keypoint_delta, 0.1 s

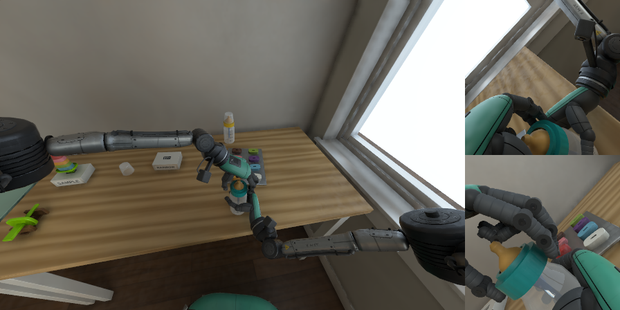R -9 497 330, -89 8 46, 46 -1 89, 24, tips 16 24 122, 21 67 124, 4 58 124, -12 64 121, -28 81 109. L 17 443 317, -2 100 3, -100 -2 2, 69, tips 15 -5 125, 24 -88 125, 6 -89 125, -10 -40 63, -22 -40 56. Base. Head 4 38. Camera 573, 0 67 74, 100 0 0

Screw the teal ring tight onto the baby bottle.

R500500500508500513494500487t501526493i500487497m500491496r500494498l500499500 L500500501509500469491499527t500500500i500500500m500500500r500500501l501500501 B500500500
